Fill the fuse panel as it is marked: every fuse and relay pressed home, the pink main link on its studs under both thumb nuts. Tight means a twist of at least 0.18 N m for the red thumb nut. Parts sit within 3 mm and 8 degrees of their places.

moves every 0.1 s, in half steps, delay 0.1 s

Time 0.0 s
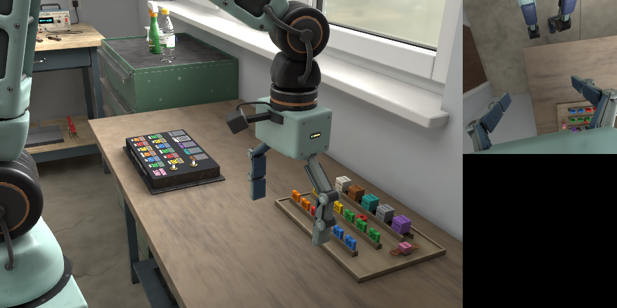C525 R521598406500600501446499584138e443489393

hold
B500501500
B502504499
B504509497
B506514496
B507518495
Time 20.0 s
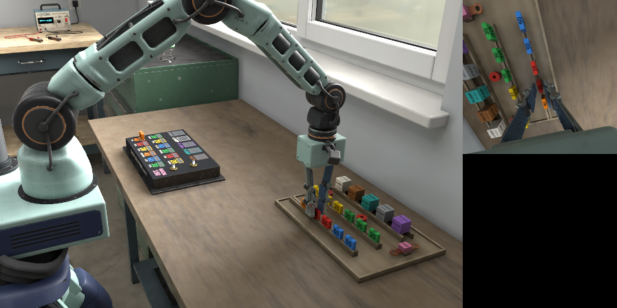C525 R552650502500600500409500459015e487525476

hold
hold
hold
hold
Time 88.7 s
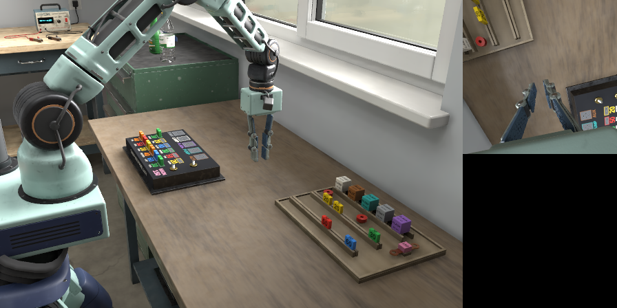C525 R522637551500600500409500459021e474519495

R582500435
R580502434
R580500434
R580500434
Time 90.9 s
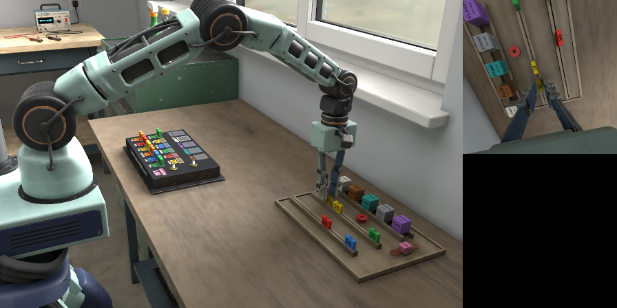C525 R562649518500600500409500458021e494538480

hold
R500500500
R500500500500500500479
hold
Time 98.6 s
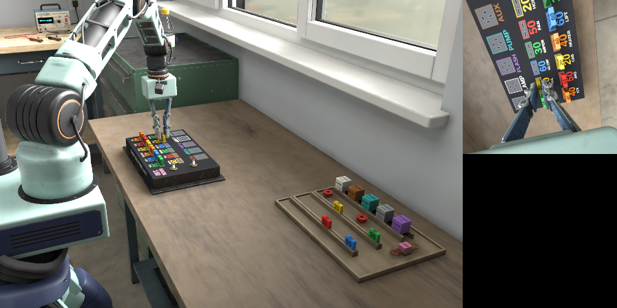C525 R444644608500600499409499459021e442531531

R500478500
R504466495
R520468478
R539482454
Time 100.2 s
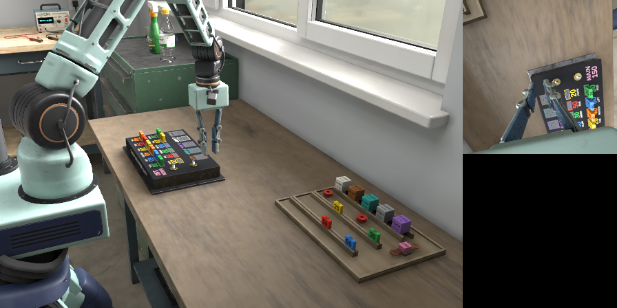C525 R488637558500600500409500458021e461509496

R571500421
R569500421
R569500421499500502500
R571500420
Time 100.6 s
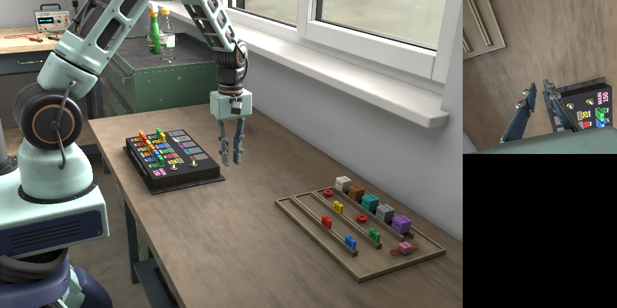C525 R501637543500600500409500458021e465507489

R571500421
R570500419
R570500419
R569500421
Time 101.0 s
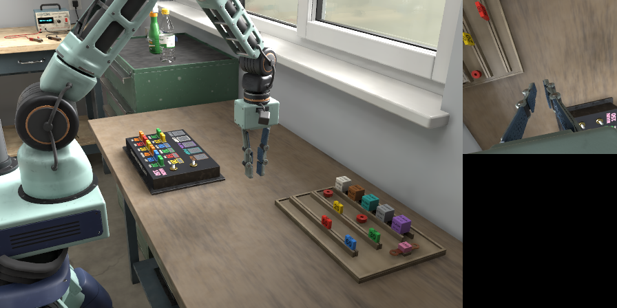C525 R517637525499600500409499458021e470508479

R571500421
R571500421
R571502420
R571500420
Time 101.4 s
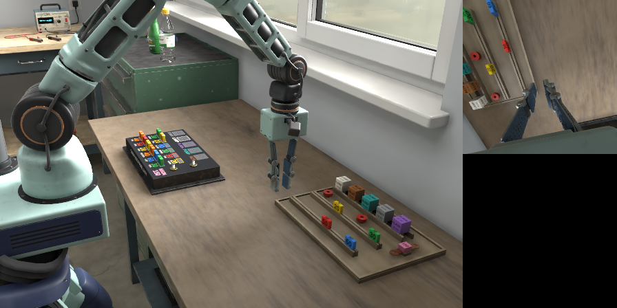C525 R532637508499600500409499458021e476511470

R571500421
R571500421
R570502419
R568502423
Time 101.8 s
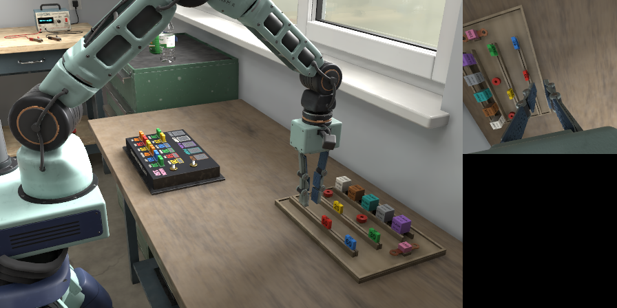C525 R548637491499600501409500458021e482516462

R566506426
R561512435
R543520451
R525526472
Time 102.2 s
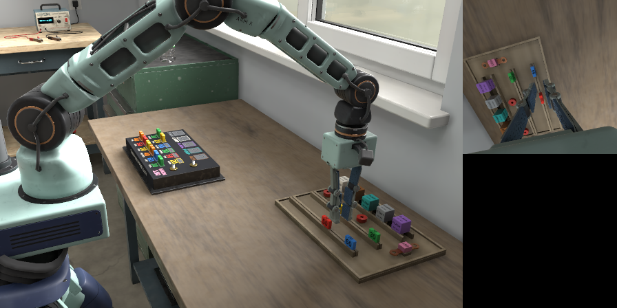C525 R562638475499600501409500458021e489524455

R512524488
R503516497
R500506500498500499500
hold
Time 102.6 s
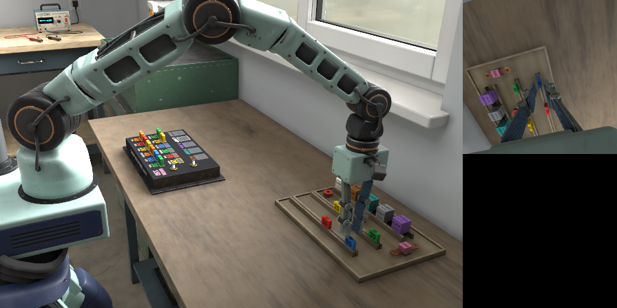C525 R566643470500600501409500459021e492529453

hold
R503510499
R505522498
R503528499
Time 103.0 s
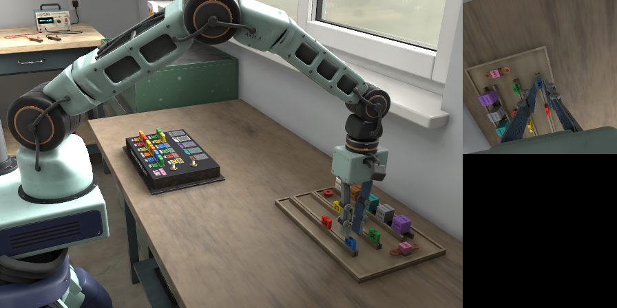C525 R566644470500600500409500459021e492529453

R500526500
R500518500
R501512498
hold
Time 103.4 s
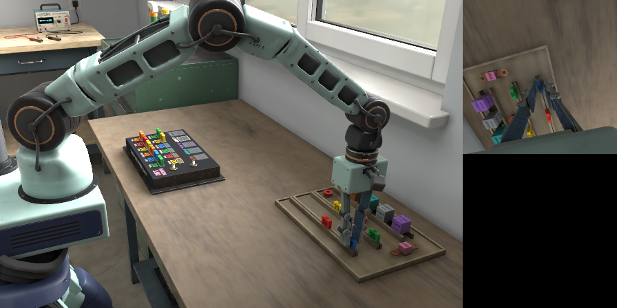C525 R566649470500600500409500459021e494532453

R500500500
R500500500500502500479
hold
R500500500
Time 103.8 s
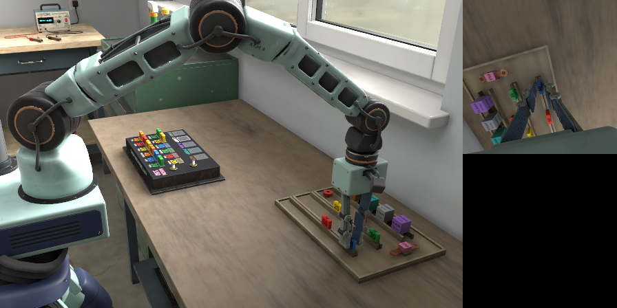C525 R566650470500600500409500459015e494532453

hold
hold
hold
hold
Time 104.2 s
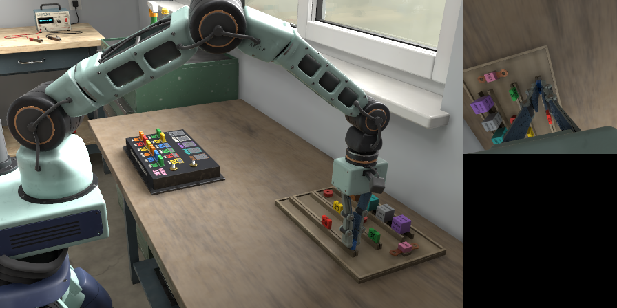C525 R566650470500600500409500459008e494532453

hold
R500490500
R500478500
R500460500
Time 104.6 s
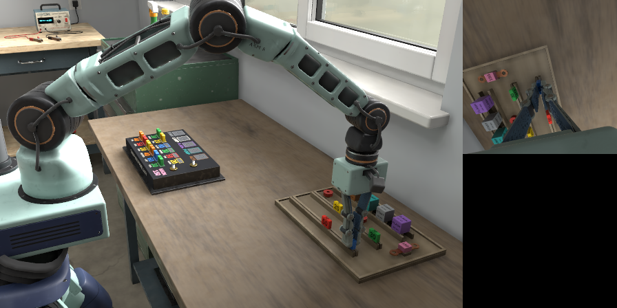C525 R566649470500600500409500459007e494532453

R496446505
R479434524
R459436545
R440452564
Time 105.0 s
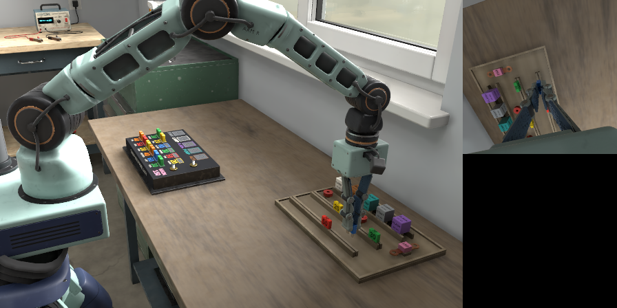C525 R563636474500600500409500459007e487522455

R432476573
R429492579
R429498579
R428500578
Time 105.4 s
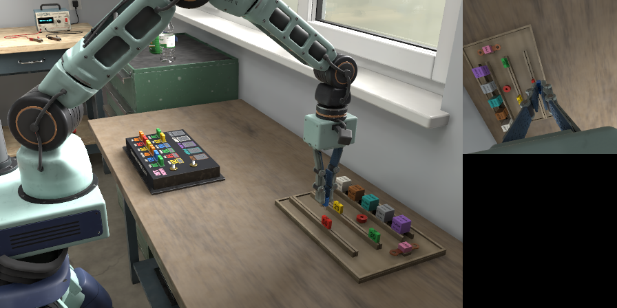C525 R548631490500600499409500459007e479513462

R428500578
R427500580
R427500580
R428500578
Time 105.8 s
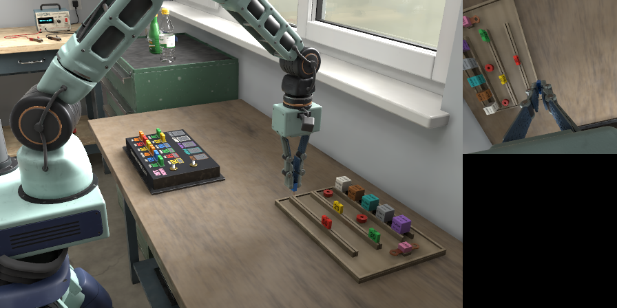C525 R532631507500600499409500459007e473508470

R429500579
R429500580
R427500580
R428500578
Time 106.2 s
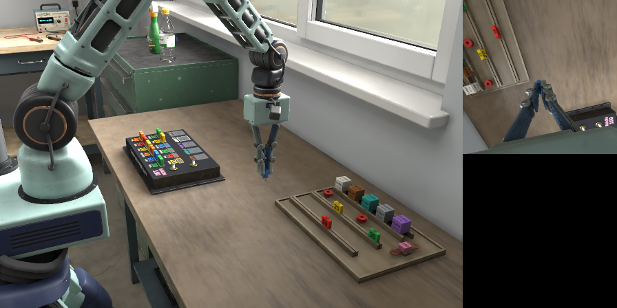C525 R519631522500600499409499459007e468506476

R429500579
R429500580e472496545
R427500580
R428500578
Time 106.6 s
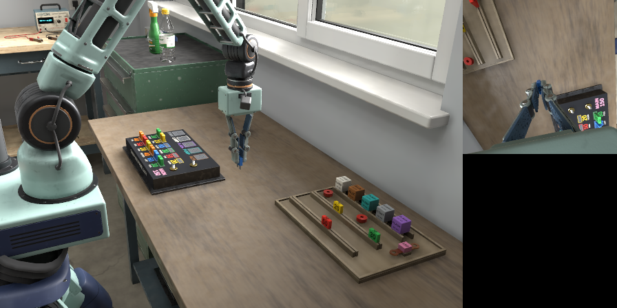C525 R501631541499600499409499459007e461505488

R429500579500498500500
R429500579
R428500578
R428500578
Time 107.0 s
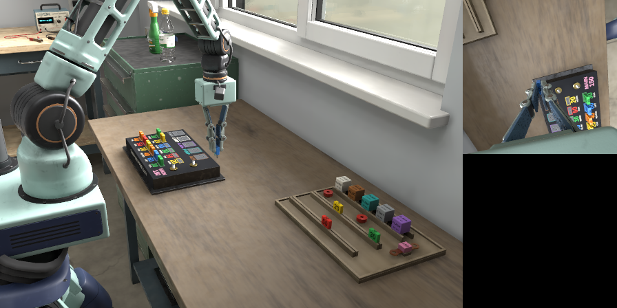C525 R485631558499600499409499459007e456507498

R429500579
R429500580
R427500580
R427500580503500499500
